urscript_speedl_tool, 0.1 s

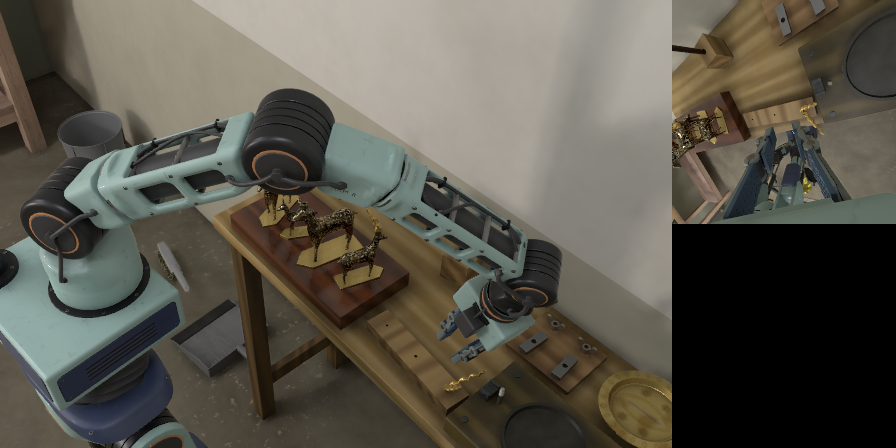R 190 919 696, -21 93 32, 49 38 -78, 30. Base. Camera 1081, 0 69 73, 100 0 0

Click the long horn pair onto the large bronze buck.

speedl(in_tool([0.006, 0.141, -0.019, 0.10, -0.04, -0.13]), a=5)
rq_move(199)
set_base([0.000, 0.000, 0.00])
